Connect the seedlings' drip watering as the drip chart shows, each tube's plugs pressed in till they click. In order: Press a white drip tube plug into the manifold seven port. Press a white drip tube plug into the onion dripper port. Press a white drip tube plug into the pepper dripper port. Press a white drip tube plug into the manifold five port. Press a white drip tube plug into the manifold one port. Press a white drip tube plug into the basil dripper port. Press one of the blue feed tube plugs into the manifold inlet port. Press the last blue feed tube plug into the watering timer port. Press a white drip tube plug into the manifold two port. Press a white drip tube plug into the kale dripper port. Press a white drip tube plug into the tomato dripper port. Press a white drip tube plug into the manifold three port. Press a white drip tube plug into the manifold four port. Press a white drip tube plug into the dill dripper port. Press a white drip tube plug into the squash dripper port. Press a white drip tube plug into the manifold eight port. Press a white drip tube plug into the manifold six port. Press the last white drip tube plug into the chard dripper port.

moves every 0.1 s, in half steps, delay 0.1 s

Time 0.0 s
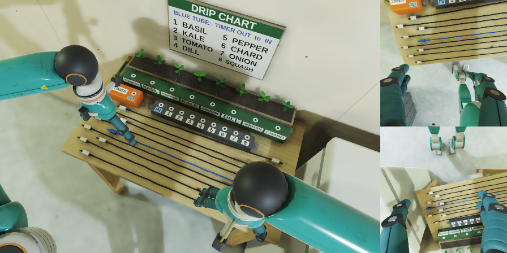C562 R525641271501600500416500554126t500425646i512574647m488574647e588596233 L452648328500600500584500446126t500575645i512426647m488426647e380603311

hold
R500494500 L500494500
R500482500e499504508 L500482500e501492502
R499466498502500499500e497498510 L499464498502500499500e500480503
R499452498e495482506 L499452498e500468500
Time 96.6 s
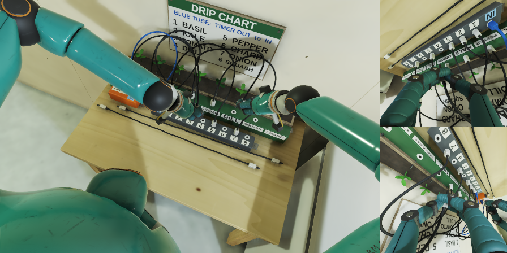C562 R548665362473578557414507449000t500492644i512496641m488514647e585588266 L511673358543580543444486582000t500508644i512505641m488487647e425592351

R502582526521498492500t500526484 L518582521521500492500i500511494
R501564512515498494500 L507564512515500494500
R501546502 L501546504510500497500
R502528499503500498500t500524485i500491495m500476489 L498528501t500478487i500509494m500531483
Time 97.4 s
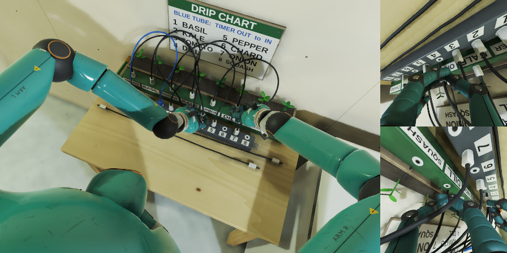C562 R549683368477570567415520451000t500492644i512497643m488515647e583601269 L515691362547570554443478579000t500509644i512504641m488487647e428608349

Lt500490496m500519491
hold
R498502501 L500500503
R498506507502500499500 L504504505501500504500
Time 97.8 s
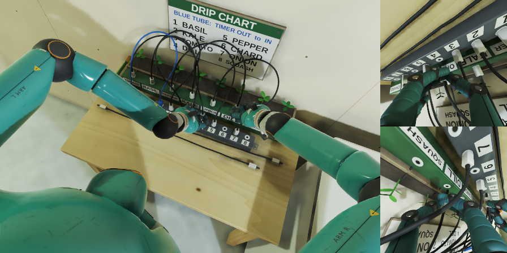C562 R549683368477570568415520451000t500492644i512497643m488515648e583602269 L515691362547570554443478579000t500510645i512503642m488488647e428608349

R498510511 L506508508500500507500
R499512508502500499500 L506512505500500507500
R499508506 L504512502
R500510503502500499500 L500512500500500503500
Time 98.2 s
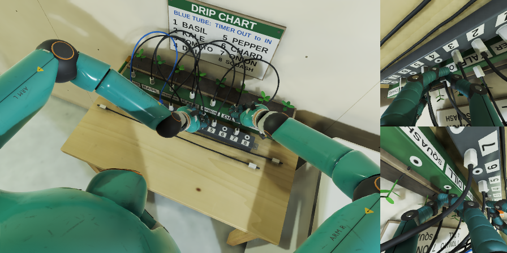C562 R548685369478570568416521451000t500492644i512497643m488515648e582604270 L516693363544572554444475579000t500510645i512503642m488488647e431608348

R500512503 L500512500
R500516500 L500514500
R500514500 L500514500
R502514499t500513493i500497498m500483493 L500514500
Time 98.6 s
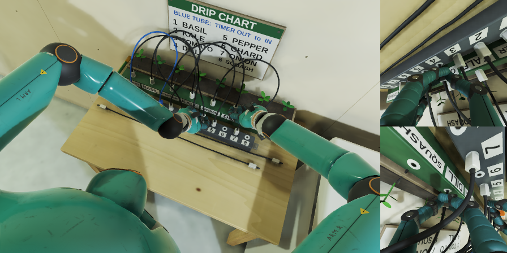C562 R548687370478569569416522451000t500492644i512497643m488515648e582606270 L516696363543572554444475579000t500510645i512503642m488488647e432610347

R502516499t500517491i500495497m500481492 L500514500t500487494i500502499m500520491
Rt500520489i500492495m500478490 Lt500483492i500504498m500522489
Rt500522487i500490494m500476489 Lt500480489i500507496m500525487
Rt500525484i500488493m500473487 L498506501t500477488i500508495m500527486
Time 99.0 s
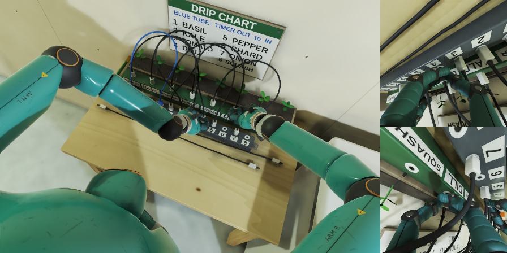C562 R548689370478569569416522451000t500493644i512497642m488515647e581607270 L516697363543572554444475579000t500510645i512504642m488488647e432611347

Rt500528482i500486492m500471486 Lt500475485i500510494m500529484
L500506500t500474484i500511493m500531482
R500510500t500527482i500487492 L501510502t500473484
R500514500 L503514500
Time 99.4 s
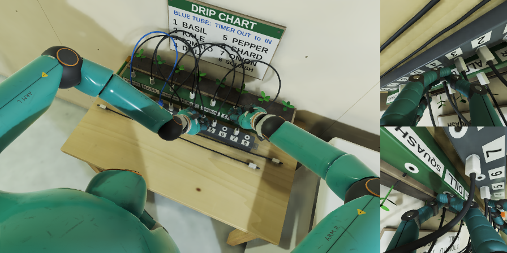C562 R548689370478569569416522451000t500494644i512495642m488515647e582608270 L516697363544572554444475579000t500509644i512505641m488488647e432611347

R499520498 L502518499t500474485
R500524500 L500522500
R500528500 L500526500
R502530499 L501526502
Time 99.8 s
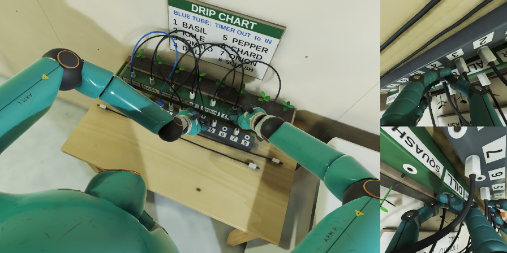C562 R548689370478568570416522451000t500494643i512495642m488515647e581609270 L516698363544572554444474579000t500509644i512506640m488488646e432613346

R499524498 Lt500472482m500528487
hold
hold
R500514500t500525484i500489493m500472486 L501514502t500481489i500507496m500519492
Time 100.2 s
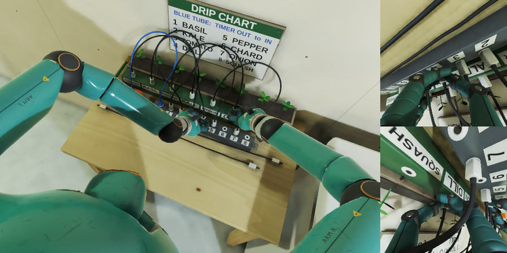C562 R548690370478568570416522451000t500494643i512495642m488515647e581610270 L517699363544571555444474579000t500509644i512506640m488488646e432614346

R500506500t500513492i500501498m500482492 L501506502t500496498i500502499m500505498
R500502500t500492500i500519504m500500498 L501500502t500501500i500499500m500499500
R500496500t500481502i500526505m500509499 L501496502t500502500i500497500m500498500
R500494500t500479503i500523505m500511499 L501492502t500503500i500496500m500497499e506486501
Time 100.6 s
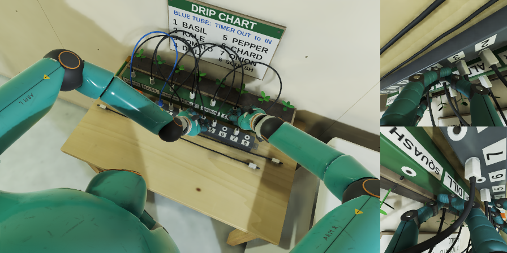C562 R548690370478569569416522451000t500493643i512498641m488515647e581609270 L517699363544572554444475579000t500511644i512506641m488486647e432613346

R500488500i500523504m500511499 L501488502t500505500i500491501m500496499
R501488494t500493501i500518502m500506500 L498486497t500516501i500476505m500487499
R503484490t500499500i500511501m500501500 L492484493t500517501i500476505m500489500
R503474488498498497500i500502501 L488482487500502503500t500517501i500480505m500493501
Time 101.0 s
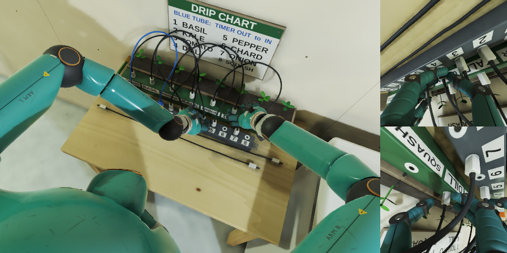C562 R548688370478569569416522451035t500473646i512524646m488526646e582607270 L517697363544572554444475579010t500516644i512497642m488481646e432611347

R505464484495496496500i500498500 L483480480499504506500t500512500i500488502
R506442475491494492500i500497500 L471470472497508512500t500508500
R505430464486490485500i500498500 L457462467496514521500i500497501m500501500
R502434456480486480500 L444462475494520529500t500497501
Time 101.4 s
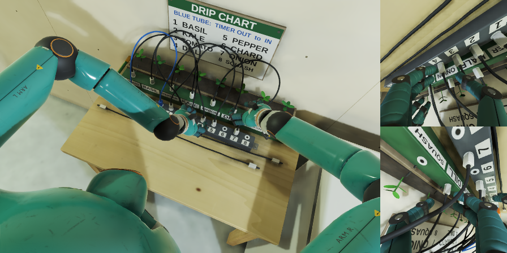C562 R549677365480573565419524447036t500473646i512526647m488525646e585592267 L511690358541575551450472582041t500534645i512476646m488474647e429601350

R498452451474480475500i500499500 L432470486492524536500t500493501
R493466448470478470500 L424478499491528542500e481412502
R490474447469476469500 L422480506491530544500t500495500
R490478447469476469500 L422480509489530546500
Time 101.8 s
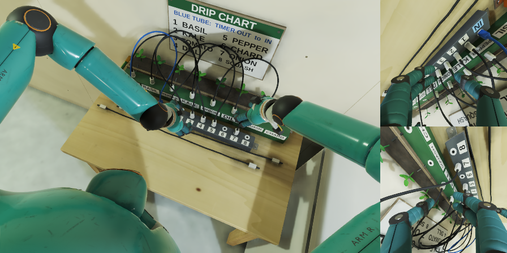C562 R549668355486585550430528434035t500473645i512525647m488525646e583578267 L498684356531585543471465589036t500529646i512475647m488475647e425588351

R492482446467474467500 L420482507489530546500
R491480449467474467500 L422482509489532546500
R490484450467476467500 L420484510489532546500
R496498455467476467500 L418494517492530546500
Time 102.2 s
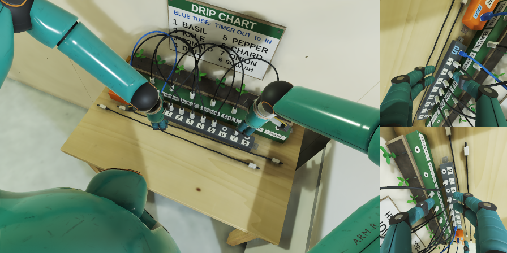C562 R548662342503597526453524415035t500473645i512525647m488525646e577568271 L479680358507595532508468594034t500526646i512475647m488475647e422570348

R504518462467476467500 L416506525492530546500
R511540472469476469500e457506553 L414518535492532546500
R518558477470476467500 L411528542491532544500e486528511
R520566480470476467500 L408534544491530544500e478548517
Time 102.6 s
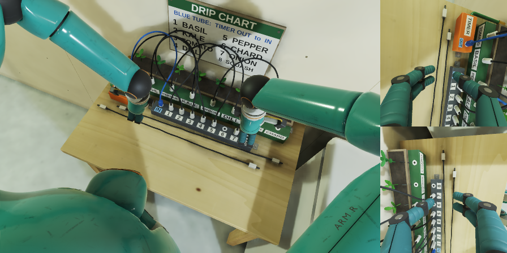C562 R549666335521598507471513405035t500473645i512525647m488525646e571567278 L462680363485595529535478591034t500526646i512475647m488475647e421569348

R520568480470476467500 L409536546492530546500e476554515
R522568479470476467500 L409536546492532546500e480558513
R522568479470476467500 L411536545492532546500e478560511
R520570480470478467500 L416540541493530543500e482564509
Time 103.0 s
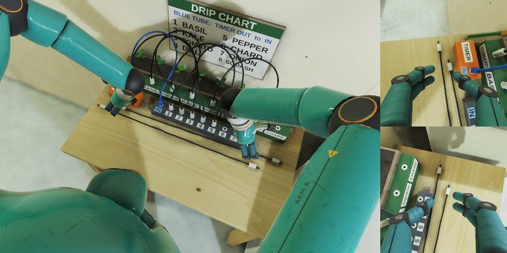C562 R554680330544590492490496401035t500473645i512525647m488525646e561576291 L442687373461587530559499581034t500526646i512475647m488475647e416580352

R516568485474478469500e460586533 L428540537495528539500e484564505
R512562493479482476500 L448542527495522534500e501560502
R509558496484486482500 L471546514496518525500
R506542501489490488500 L490536507498512517500
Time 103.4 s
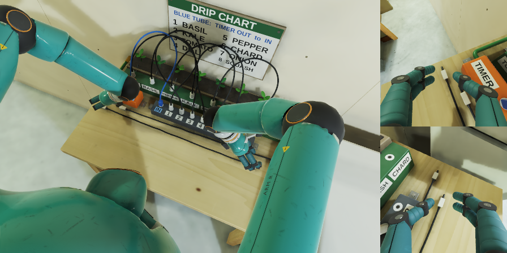C562 R558694327563576483502477403035t500473645i512525647m488525646e552593298 L427696381444575535571522567034t500526646i512475647m488475647e413593353

R502526503495494494500e488538501 L498524504499506508500
R500512503498498497500e499522496 L500514500500504503500
hold
L500502497500500500500
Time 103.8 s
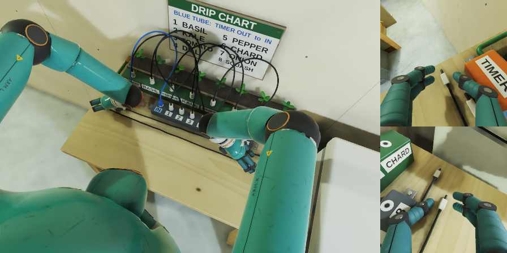C562 R559700327569571482505472404035t500473645i512525647m488525646e548601299 L425701383441571538573528562034t500526646i512475647m488475647e416599352

R500502500
R500504500t500504500i500495500m500497501 L500502500t500495500i500505500m500505500
R500512500501506502500t500505500m500496501 L502510499i500506500
R499520498501510502500t500505500i500494500m500496500 L502520499t500495500m500505500e497524500
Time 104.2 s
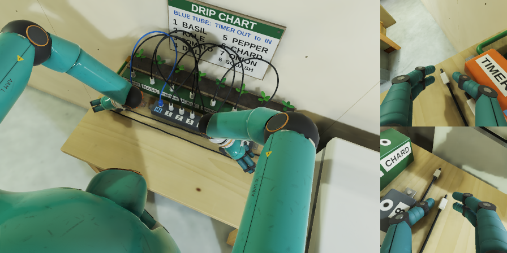C562 R559701327568571482504471404032t500475645i512524647m488525647e548602299 L425702382441571538573528562030t500524646i512477647m488477647e417599352

R499522498500510500500t500505500i500494500m500494500 L502522499t500494500i500506500m500506500e492530499
R498518501500508500500t500505500i500494500m500494500 L500522500t500495500i500506500m500505500e493528498
R500512503t500505500i500494500 L501514502t500495500i500506500m500506500
R500510500t500505500i500494500m500495500 L500510500t500495500i500506500m500506500
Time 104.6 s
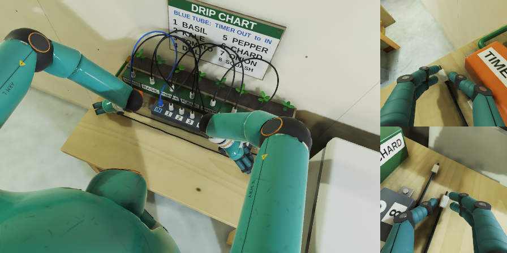C562 R558704327567571478498472404019t500482645i512517647m488518647e547606299 L426706382441571538573528562017t500517646i512484647m488483647e415604352

R502510499t500505500i500494500m500494500 L500508500t500495500i500506500m500506500
R503506500t500505500i500494500m500494500 L500504500t500495500i500506500m500506500
R501504502t500505500i500494500m500494500 L500504500t500499500i500506500m500501500
R500504500t500499500i500494499m500499499 Lt500501500i500506500
